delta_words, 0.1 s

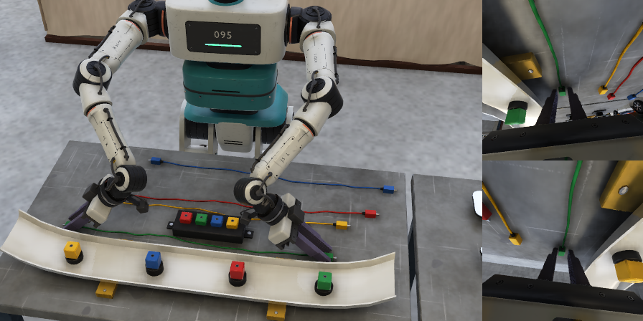R -455 1172 1103, -69 71 12, -17 0 -98, 26. L 184 1173 993, 70 71 -12, 17 0 98, 26. Base. Camera 1192, -1 66 75, 100 2 0

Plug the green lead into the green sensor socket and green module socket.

R right 0 tipaway 0 close 26 L right 0 close 26 B500500500
